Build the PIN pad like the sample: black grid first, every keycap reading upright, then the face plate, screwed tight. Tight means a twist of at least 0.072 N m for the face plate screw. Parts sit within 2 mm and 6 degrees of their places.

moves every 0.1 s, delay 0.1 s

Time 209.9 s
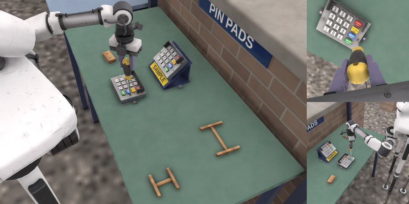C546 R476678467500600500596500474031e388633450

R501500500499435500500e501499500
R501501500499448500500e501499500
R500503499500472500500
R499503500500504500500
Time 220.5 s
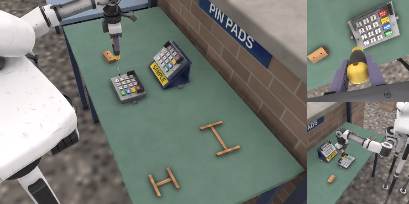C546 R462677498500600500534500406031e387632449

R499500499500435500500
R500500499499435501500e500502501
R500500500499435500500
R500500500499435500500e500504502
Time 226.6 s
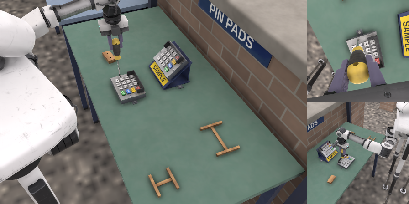C546 R462678498500600500590500543031e387633449

R500502500500460500500
R500504500500487500500
R499503500500522501500
R499502500500548501500
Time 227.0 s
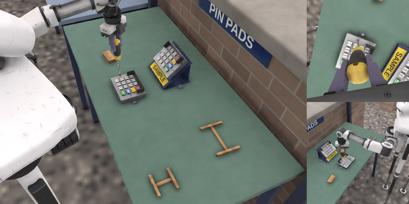C546 R462678498501600500553499585031e387632449

R499502500500562501500e500514506
R499502500500565501500e500510504
R499502500501566501500
R499502500501566502500e502515507
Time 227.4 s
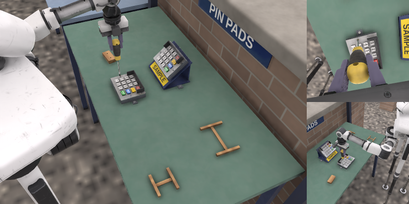C546 R462678498501600500596499528031e386637451

R499502501500566502500e502514506
R499502501500566502500e501501501
R499502501500566502500e501499500
R499502501501566502500e501504502
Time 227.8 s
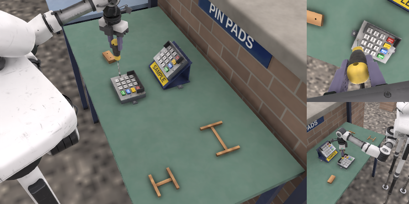C546 R462678498500600500582500443031e387642453

R500502501501566502500e501499500
R500502501501566502500e501498500
R500502501501566501500e501501501
R500502501501566501500e499499499
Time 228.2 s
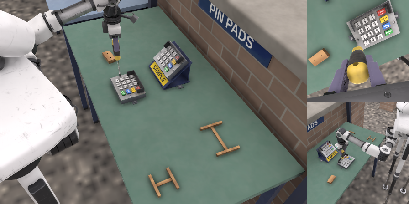C546 R462678498500600500507500400031e387642453

R500502501501566501500e500500500
R500502500501566501500e500501500
R500502500501566501500e499499499
R500502500501566501500e500500500
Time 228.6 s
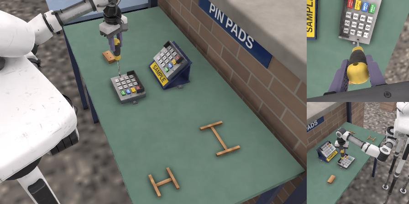C546 R462678498500600500427500432031e387642453

R500502500501566501500e499501500
R500502500501566501500e500500500
R500502500501566501500e500502501
R500502500501562501500
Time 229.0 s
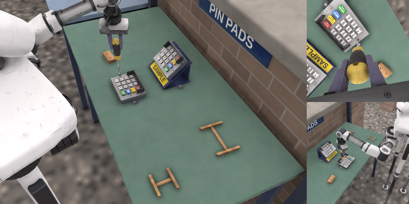C546 R462678498500600500401500515031e387642453

R500502500500541501500e501508503
R500502501500518501500
hold
hold
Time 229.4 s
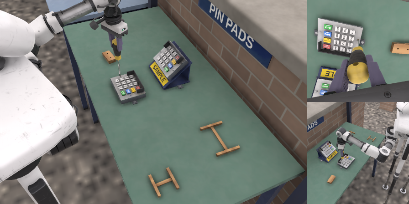C546 R462678498500600500425500566031e387644454

R500500500
R500498500500497500500
R500498500500476500500
R500498501500452500500e500487496
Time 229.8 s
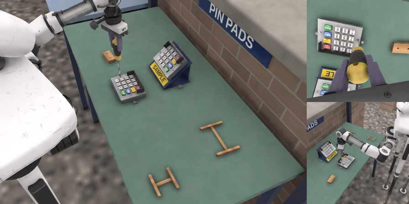C546 R462678498500600500425500566031e387644454

R500499501500438500500
R500499501500436500500e500482493
R499500500500435499500e500483493
R499500501500435499500e500481492
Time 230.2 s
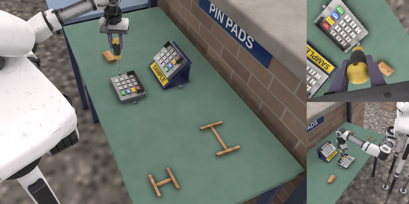C546 R462678498500600501400500509031e387639452

R499500500500435500500e500482492
R499500500499435500500e501490496
R500500500500435500500
R500500500500436500500e500498499
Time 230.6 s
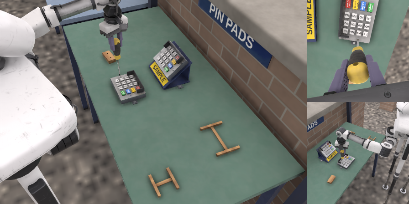C546 R462678498500600500439500421031e387633449

R499500500500436500500e500501501
R499500500500435500500
R499500500499435500500e500503501
R500500499499435500500
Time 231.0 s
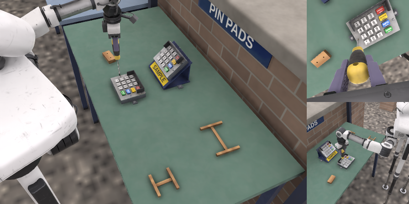C546 R462678498500600500523500403031e387632449

R500500499499435500500e499504501
R500500499500435500500
R500500500499435500500e500502501
R500500500499435500500
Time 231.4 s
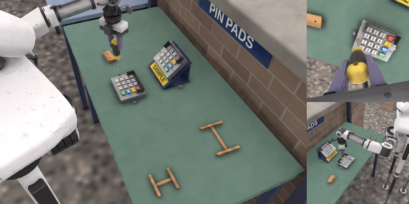C546 R462678498500600500590500457031e387633449

R500500500499435500500e500503501
R500500499500435500500
R500500499500435500500e499501500
R500500500499439500500e500502501
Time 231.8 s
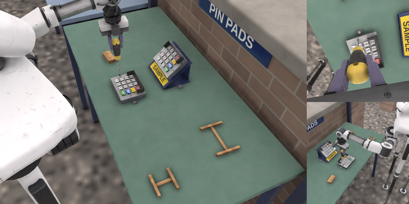C546 R462678498500600500590500543031e387633449

R500502500499460500500
R500503500500487500500
R500503500500522500500
R499502500500548501500e499516507
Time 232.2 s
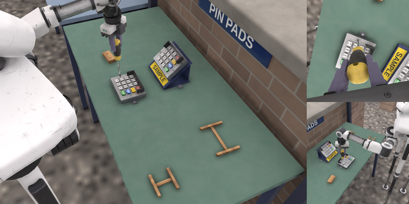C546 R462678498500600500553500585031e387633449

R500502500500562501500e500511505
R499502500500565501500e500509504
R499502500500566501500e501511505
R499502501500566501500
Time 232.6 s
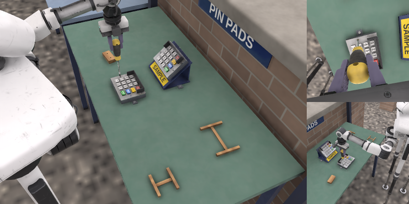C546 R462678498500600500596500527031e386638451

R500502501500566501500e502514506
R499502501500565501500e501502501
R499502500501565501500e499499499
R500502500501566501500e500500500
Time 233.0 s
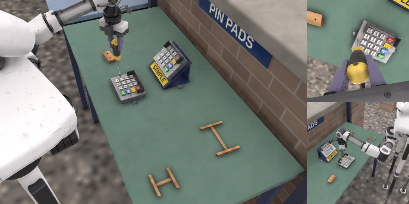C546 R462678498500600500582500442031e387642453

R500502501501566501500e501498500
R500502501500566501500e501501501
R500502501501565501500e500500500
R500502500501566501500e500498499
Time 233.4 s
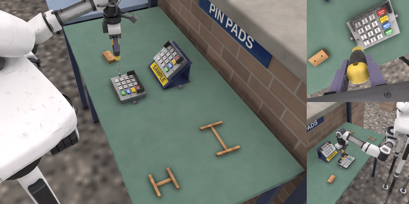C546 R462678498500600500506500400031e387642453

R500502500501566501500e500503501
R500502500501566501500e500500500
R500502501501566501500e501498500
R500502500500566501500e500503501
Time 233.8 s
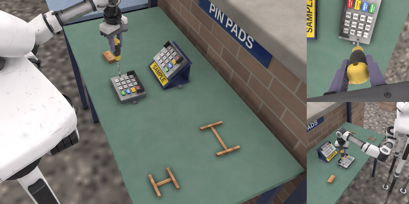C546 R462678498500600500426500432031e387642453

R500502500501565501500e500500500
R500502500501565501500e500497499
R500502500501565501500
R500502500501562501500e500512504
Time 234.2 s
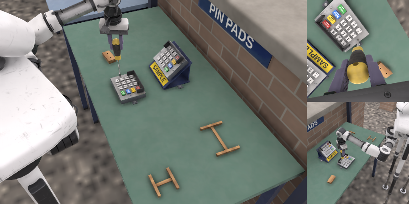C546 R462678498500600500401500515031e387642453

R500502500500541501500
R500502500500518500500
hold
hold
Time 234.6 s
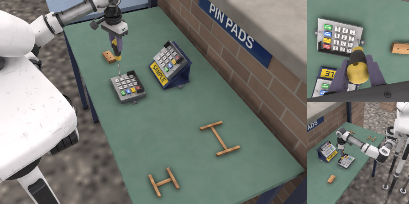C546 R462679498500600500425500566031e387645454

hold
R500500501
R500498500500496500500
R500498500500476500500e500491497
R500498500500453500500e500485495
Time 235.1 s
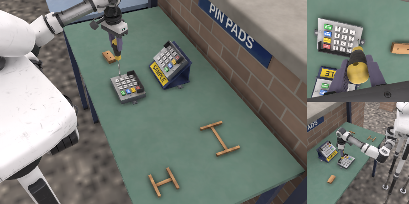C546 R462678498500600500423500564031e387645454

R500499501499438500500e500483494
R500499501499435500500
R499500501500435500500e500482493
R499500500500435500500
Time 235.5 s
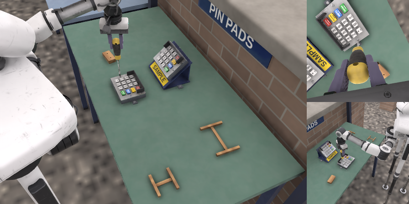C546 R462678498500600500401500487031e387639452

R499499500500435500500e500481492
R499500500500436500500e501490496
R499500500500436500500
R500501499499435499500e500499499
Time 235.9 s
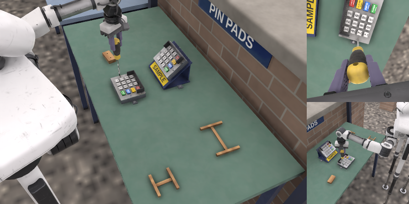C546 R462678498499600501448500415031e387633449

R500500500499435499500e500502501
R500500500499435500500
R499499500499435500500e500502501
R499500499499435500500
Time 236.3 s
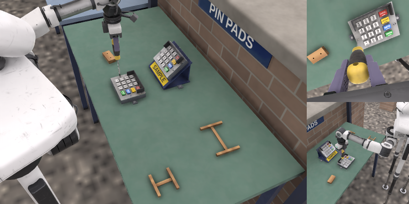C546 R462678498500600500534500406031e387633449

R500500499500435500500e499502500
R500500499499435500500
R500500499499435500500e500503502
R500500500499435500500
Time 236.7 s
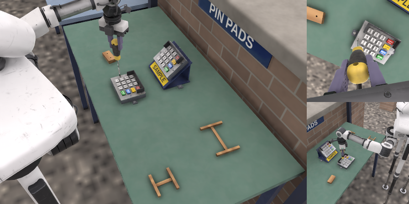C546 R462678498500600499595500467031e387633449

R501500500499436500500e499501500
R500500500500435500500e500501500
R500500500500435500500
R500500500499439500500e500502501
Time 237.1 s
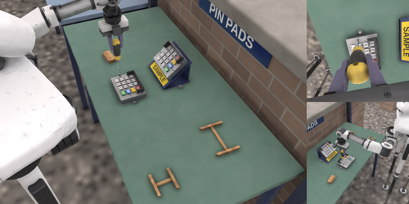C546 R462678498500600500585500553031e387633449

R500501500499460500500
R500503500500487500500
R500503499501522500500
R499502499501548501500e499515506
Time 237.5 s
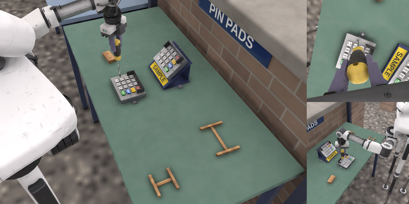C546 R462678498501600500555500583031e387634449

R500502500500562501500e500511505
R499502501500565501500e501510505
R499502501500566501500
R499502500500566501500e501516506
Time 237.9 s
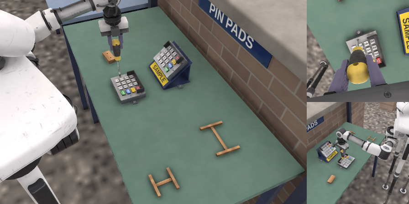C546 R462678498500600500599500516031e386638451

R500502501500566501500e502511505
R499502500500565501500e500500500
R500502501500565501500e500500500
R500502500501566501500e500497499
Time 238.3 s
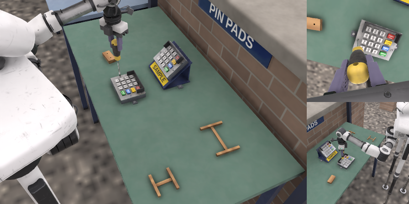C546 R462679498500600500575500434031e387642453

R500502501501566501500e501498500
R500502501501566501500e500503501
R500502501500566501500e500501500
R500502501501566501500e501499500
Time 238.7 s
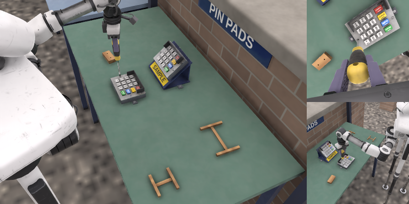C546 R462679498500600500495500400031e387642453

R500502500501566501500e500503501
R500502500501566501500e499499499
R500502500501566501500e500497499
R500502500500565501500e500503501
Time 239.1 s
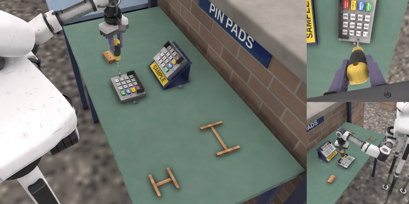C546 R462679498500600500419500441031e387642453

R500502500501565501500e500500500
R500502500500566501500e500500500
R500502500500566500500e499505501
R500502500501562501500
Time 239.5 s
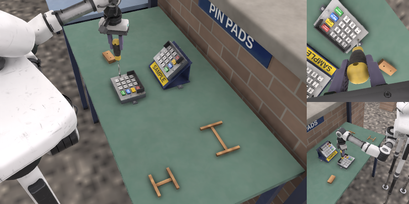C546 R462679498500600500401500514031e387642453

R500501500500541501500
R500501500500518500500
R500501500500504500500
hold
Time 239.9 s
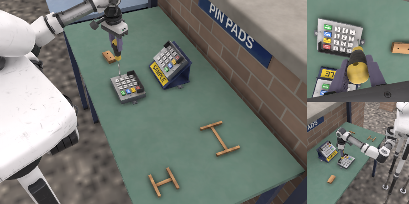C546 R462679498500600500425500567031e387646454

hold
R500500500
R500498500500496500500
R500498501500476500500e500491497
R500498501499452500500e500485495
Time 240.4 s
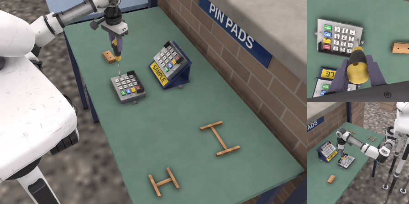C546 R462679498500600500425500566031e387646454

R499499501499438500500
R499499500500436500500e499484494
R499500500500436500500e499483493
R499500500500435500500e500481492
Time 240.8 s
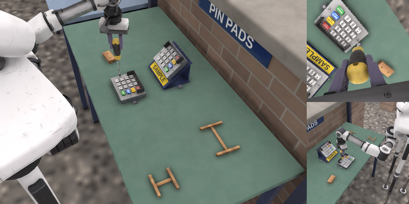C546 R462678498500600500400500498031e387640452

R499500500500435500500
R499500500499435500500
R499500500499435500500e501494498
R499500500499435500500
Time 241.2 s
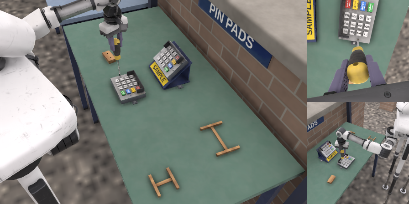C546 R462678498500600500439500421031e387634449

R500500500499435501500e500500500
R500500499499435501500
R500500499499435501500e500502501
R499500499500435500500
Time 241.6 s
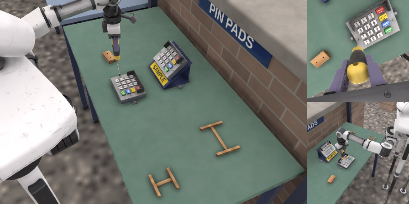C546 R462678498500600500523500403031e387633449

R499500499499435500500e500500500
R500500500499435500500e500500500
R500500500499436500500
R500500500499436501500e500501500
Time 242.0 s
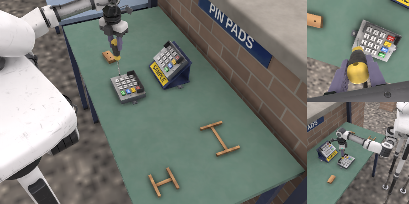C546 R462678498500600500590500457031e387633449

R500499499499435500500
R500500499499435500500e500504502
R500500500500435500500
R501500500500439500500e500504502
